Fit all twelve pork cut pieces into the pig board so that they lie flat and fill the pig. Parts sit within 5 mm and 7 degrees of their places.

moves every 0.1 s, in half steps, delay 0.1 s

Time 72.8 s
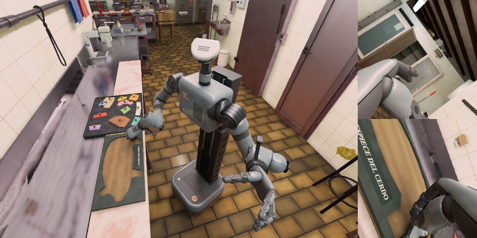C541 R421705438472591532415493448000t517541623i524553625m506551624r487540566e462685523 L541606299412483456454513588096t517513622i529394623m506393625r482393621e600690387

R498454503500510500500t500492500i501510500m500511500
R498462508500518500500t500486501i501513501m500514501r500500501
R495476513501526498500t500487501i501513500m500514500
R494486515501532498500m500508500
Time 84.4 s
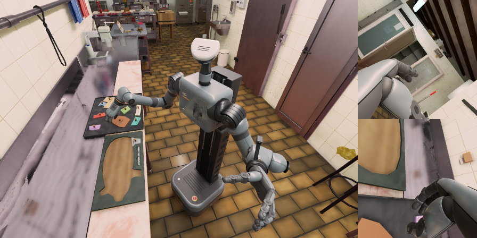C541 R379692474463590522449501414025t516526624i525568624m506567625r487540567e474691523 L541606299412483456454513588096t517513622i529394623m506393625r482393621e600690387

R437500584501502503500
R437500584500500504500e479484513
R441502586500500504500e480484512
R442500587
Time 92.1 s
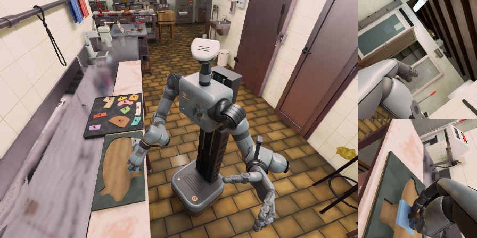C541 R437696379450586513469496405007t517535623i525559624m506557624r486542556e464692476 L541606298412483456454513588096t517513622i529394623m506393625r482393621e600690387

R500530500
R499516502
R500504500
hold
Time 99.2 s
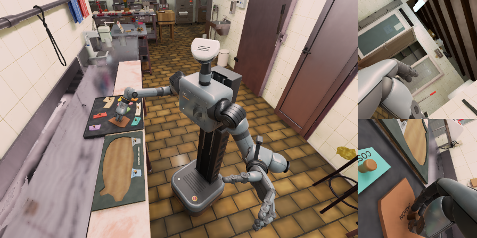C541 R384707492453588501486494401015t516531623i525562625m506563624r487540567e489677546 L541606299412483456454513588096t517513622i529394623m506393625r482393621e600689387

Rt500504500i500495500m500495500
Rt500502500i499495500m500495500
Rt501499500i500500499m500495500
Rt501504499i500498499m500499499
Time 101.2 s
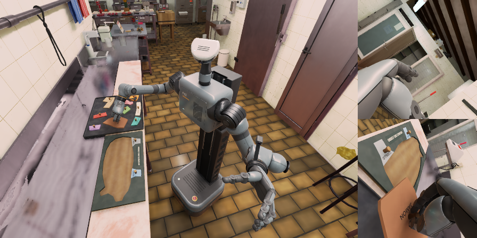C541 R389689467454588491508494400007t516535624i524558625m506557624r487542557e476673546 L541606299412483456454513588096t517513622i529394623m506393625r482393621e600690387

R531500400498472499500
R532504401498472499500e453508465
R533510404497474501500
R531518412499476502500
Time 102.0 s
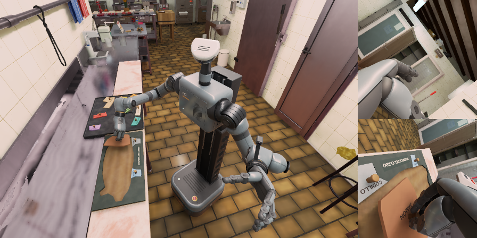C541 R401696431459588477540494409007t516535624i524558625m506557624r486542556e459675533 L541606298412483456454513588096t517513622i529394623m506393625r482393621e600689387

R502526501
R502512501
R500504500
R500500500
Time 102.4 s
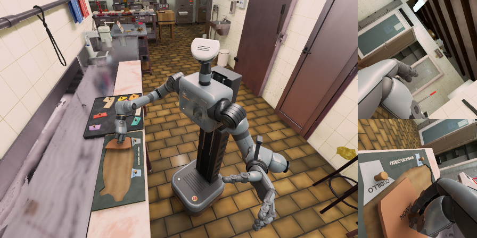C541 R401701431459588476540494409007t516535624i524558625m506557624r486542556e460677533 L541606299412483456454513588096t517513622i529394623m506393625r482393621e600689387

hold
R500498500502500501500
R501502498509500500500
R503506499515500497500
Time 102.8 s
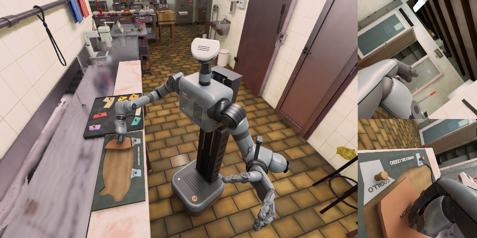C541 R401701431459588477540495409007t516535624i524558625m506557624r486542556e460677533 L541606299412483456454513588096t517513622i529394623m506393625r482393621e600689387

R501508498513500498500
R500510500
R502510501
R502510501
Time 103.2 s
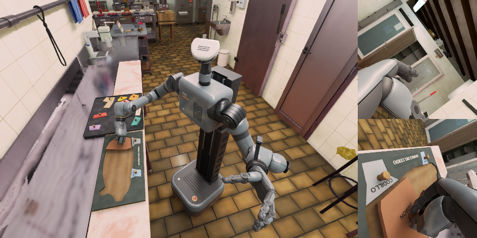C541 R401703431460590484540501408007t516535624i524558625m506557624r486542556e457676531 L541606298412483456454513588096t517513622i529394623m506393625r482393621e600689387

R500510500t500512496m500497499r500501500
R500508500
R501508498
R502506501
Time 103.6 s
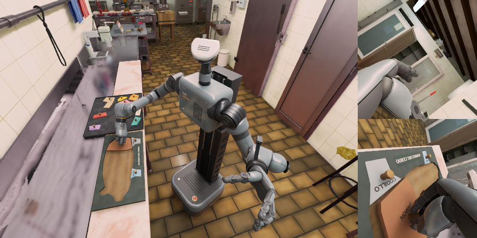C541 R401705431460590484540501408007t515535623i524558625m506558624r486543556e458676531 L541606298412483456454513588096t517513622i529394623m506393625r482393621e600689387

R499504506
R499500511
R499500511
R500500509t502511496m500496498
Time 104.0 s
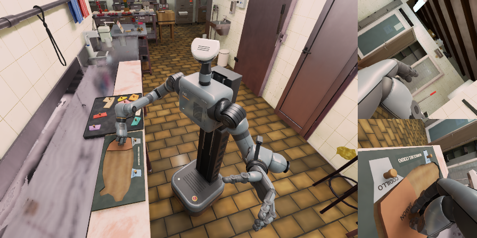C541 R401706432460590484540501408006t515535623i524558625m506558624r486543556e459676532 L541606299412483456454513588096t517513622i529394623m506393625r482393621e600689387

R499500511
R499498511
R498498508
R499500506
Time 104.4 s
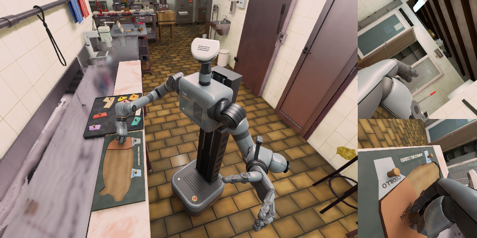C541 R401706434460590484540501408007t516535623i524558625m506558624r486543556e460676533 L541606299412483456454513588096t517513622i529394623m506393625r482393621e600689387

hold
hold
hold
R502500501500502500500t501506498i500497499m500498499
Rt501500500i500499500m500499500
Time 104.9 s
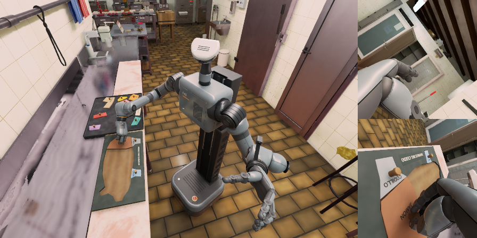C541 R401706435460590484540501408007t516535623i524558625m506558624r486543556e460676534 L541606299412483456454513588096t517513622i529394623m506393625r482393621e600689387

Rt500499500i500501500m500501500
R500498500t500499500i500502500m500502500
R500496500t500499500i500502500m500503500
Rt500498500i500503500m500503500
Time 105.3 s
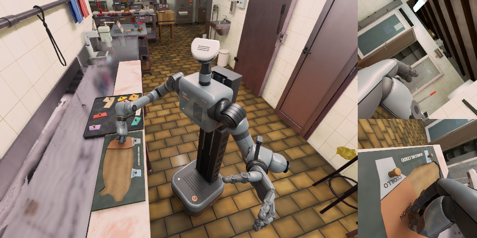C541 R401706435460590484539501408011t516532623i525560625m506559624r486543556e460676534 L541606299412483456454513588096t517513622i529394623m506393625r482393621e600689387

R500496500t500496500i501505500m500505500r500498504
Rr500497506
Rr500498507
Rt501499500r500499506
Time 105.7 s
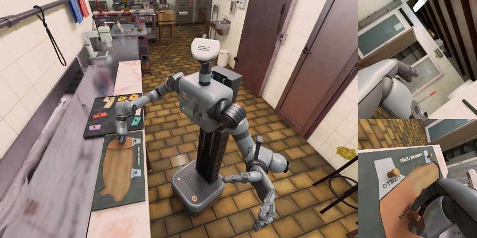C541 R401705435460590484539501408019t516529623i525565625m506564624r487541561e460675534 L541606299412483456454513588096t517513622i529394623m506393625r482393621e600689387

R500498500t501498500i500502499m500503500
R500488500t501497500r500500502
R499472502t500498500i500502500r500500501
R496456507500502500500r500500501
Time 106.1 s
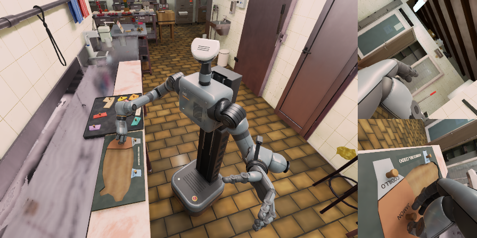C541 R401704435460590484539501408024t517527623i525567624m506567624r487540566e460675534 L541606299412483456454513588096t517513622i529394623m506393625r482393621e600689387

R489448515500504500500e492492502
R474454538500510500500
R457466561498516499500
R447480578498518499500
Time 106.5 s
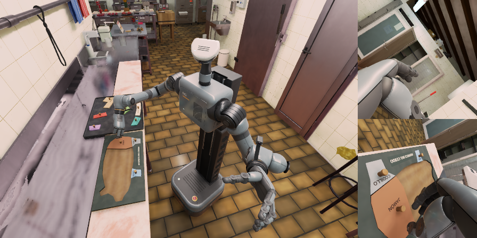C541 R397694441459590486534501406025t517526623i525568625m506567624r487540567e459673535 L541606298412483456454513588096t517513622i529394623m506393625r482393621e600690387

R444490588498520499500
R444496592500520500500
R446498593500522500500
R448500593500522500500
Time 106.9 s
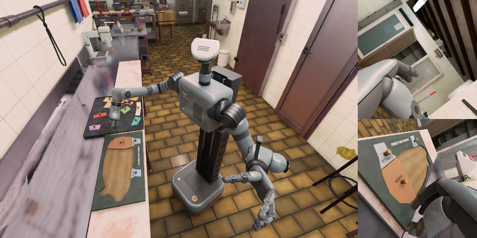C541 R385692460458590490521499402025t517526623i525568625m506567624r487540567e463671541 L541606299412483456454513588096t517513622i529394623m506393625r482393621e600690387

R450502594500520500500
R450500594500520500500
R452500594500522500500
R455500596500522500500
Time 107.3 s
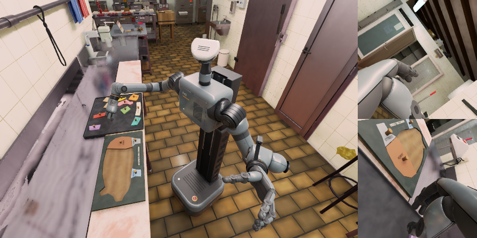C541 R374692480457590496505498400025t517526623i525568625m506567624r487540567e467669545 L541606299412483456454513588096t517513622i529394623m506393625r482393621e600689387

R457500597500520500500
R457500597500520500500
R456500599500522500500
R459500598499522502500
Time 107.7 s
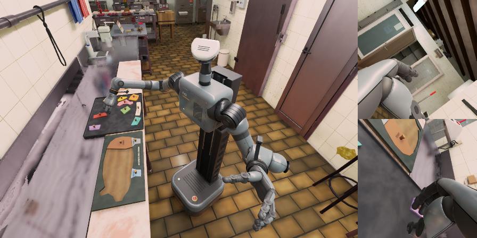C541 R365692501457590502490497401025t517526623i525568625m506567624r487540567e468668547 L541606299412483456454513588096t517513622i529394623m506393625r482393621e600689387

R459500598499522502500
R461500599500522500500
R461498599500522500500
R461498599499522502500
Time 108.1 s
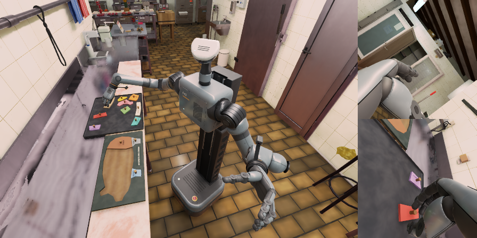C541 R357692523458590508474496404025t517526623i525568625m506567624r487540567e467666547 L541606299412483456454513588096t517513622i529394623m506393625r482393621e600689387

R462500598499524502500
R462502600500524500500
R463502599502522501500
R465506591501520503500
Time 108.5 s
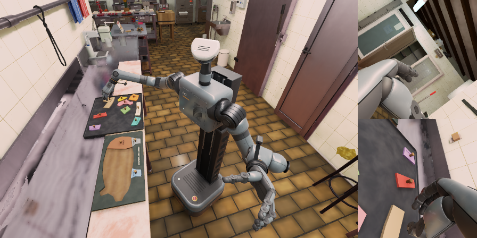C541 R348692545460591513458495409025t517526623i525568625m506567624r487540567e462662547 L541606299412483456454513588096t517513622i529394623m506393625r482393621e600689387

R470512579499520502500
R476518564500516500500
R483524548502512501500
R490524526
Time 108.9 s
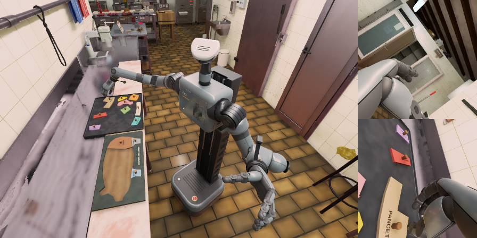C541 R343695561461590518447494415025t517526623i525568625m506567624r487540567e455657544 L541606299412483456454513588096t517513622i529394623m506393625r482393621e600689387

R496522511
R499512502502502501500
hold
R501500498500500500500
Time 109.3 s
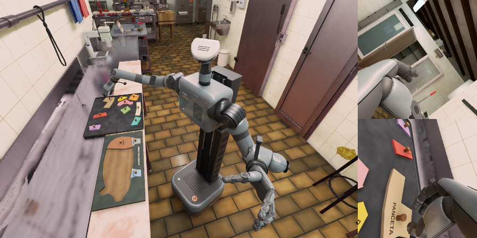C541 R342699563461590519445494417025t517526623i525568625m506567624r487540567e453657543 L541606299412483456454513588096t517513622i529394623m506393625r482393621e600690387

R500500500
hold
R500502500
R500510500
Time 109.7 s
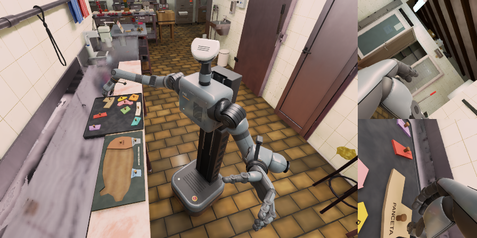C541 R342699563461590519445494417025t517526623i525568625m506567624r487540567e453657543 L541606299412483456454513588096t517513622i529394623m506393625r482393621e600690387

R500520500m500501500
R500528500t500504500i500498500m500499500r500500499
R500532500t500502500r500500501
R500528500t500504500i500495500m500496500r500500501
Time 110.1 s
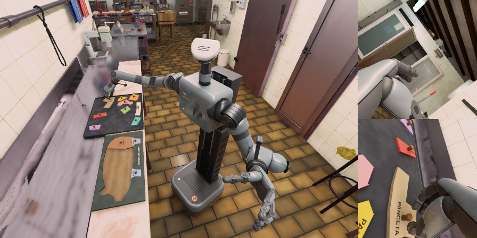C541 R342704563461590519445494417022t517528623i525567625m506567624r487540566e452658542 L541606299412483456454513588096t517513622i529394623m506393625r482393621e600690387

R500518500t500504500i500495500m500496500
R500508500i500495500m500496500
Rt500504500i500495500m500496500r500500499
Rt500504500i500495500m500496500
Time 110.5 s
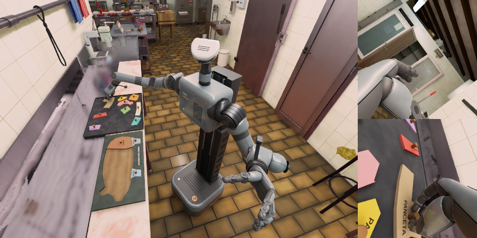C541 R342707563461590519445494417013t517532623i525561625m506563624r487540567e452659541 L541606299412483456454513588096t517513622i529394623m506393625r482393621e600690387

Rt500501500m500496500
Rt500499500i500500499m500496500
Rm500496500
Rm500495500
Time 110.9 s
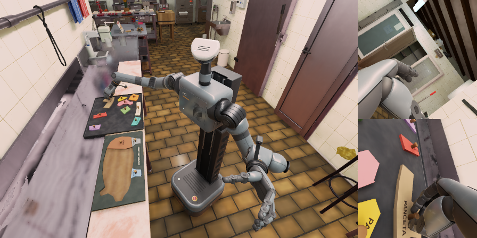C541 R342707563461590519445494417010t517532624i525559625m506558624r487540566e452659541 L541606299412483456454513588096t517513622i529394623m506393625r482393621e600690387

Rt500503499i500499500m500500499
Rt501508498i500497500m500499499r500500499
Rt501509498r500500497
R500498500i500496499m500497499
R500486500t501508498i500495498m500496498r500500497
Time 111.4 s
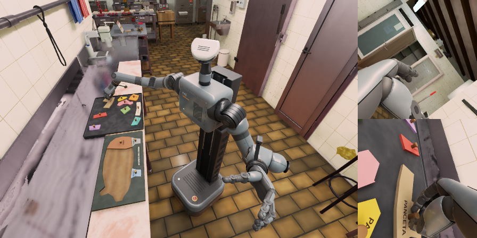C541 R342707563461590519445494417008t517534623i525559625m506557624r487540565e452659541 L541606299412483456454513588096t517513622i529394623m506393625r482393621e600690387

R500472500t501508498m500495498r500500497
R501452498t501509497i500494498r500500497
R503438495r500500497
R510432474r500500497
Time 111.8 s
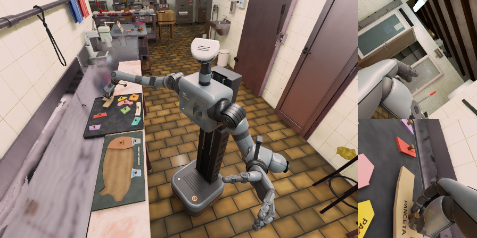C541 R342702563461590519445494417007t517534623i525559624m506556624r487540561e453658542 L541606299412483456454513588096t517513622i529394623m506393625r482393621e600690387

R519440446500498500500t501510497m500495498
R529458420500496500500t501512497i499493498r500501498
R535474405500496500500t501513496i499492497m500494497
R539488398498494499500r500501499
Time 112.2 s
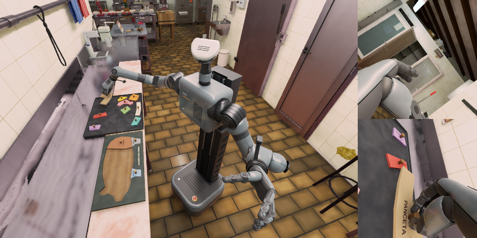C541 R345689553461590519446495416007t517534623i525559624m506556624r487541558e460660547 L541606299412483456454513588096t517513622i529394623m506393625r482393621e600690387

R537496397498494499500r500501499e537522507
R537500397498494499500r500501499
R537500397
R537500397500496500500
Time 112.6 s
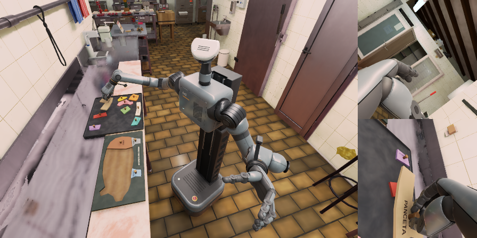C541 R353688531461590518449495414006t517535623i525558624m506556624r487542557e468665548 L541606299412483456454513588096t517513622i529394623m506393625r482393621e600689387

R537500397500494500500
R539500398
R540500399498496499500
R542498400498494499500
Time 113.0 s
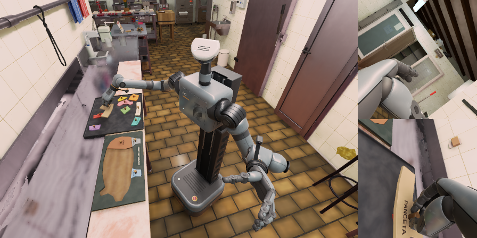C541 R361688509460590517452495413006t517535623i525558624m506556624r486542557e472669547 L541606299412483456454513588096t517513622i529394623m506393625r482393621e600689387

R542498400
R542500400500496500500
R542500400500494500500
R544498401
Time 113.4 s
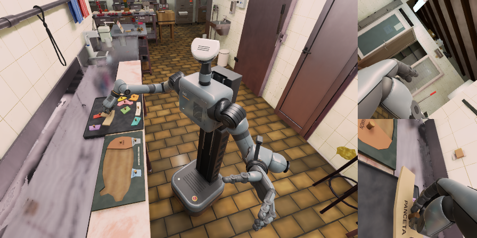C541 R370688488460590516454496411006t517535623i525558624m506556624r486542557e471672545 L541606299412483456454513588096t517513622i529394623m506393625r482393621e600689387

R546500405498496499500
R549500404498496499500
R549498404500496500500
R551498405500494500500
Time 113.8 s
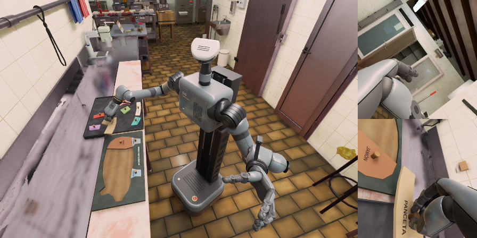C541 R380688466460590515457496410006t517535623i525558624m506556624r486542557e468675540 L541606299412483456454513588096t517513622i529394623m506393625r482393621e600689387

R553500406
R556500408498496499500e474522456
R558498409498496499500e474522451
R560498410498494499500e474520449
